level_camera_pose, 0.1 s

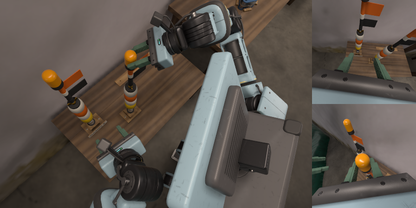R -9 495 301, -81 58 -10, -13 0 99, 35. L -63 571 80, -42 71 56, 80 0 60, 60. Base. Camera 1698, 12 94 31, 99 -13 0
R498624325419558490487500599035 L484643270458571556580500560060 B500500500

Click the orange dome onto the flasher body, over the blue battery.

R498624325419558490487499599000
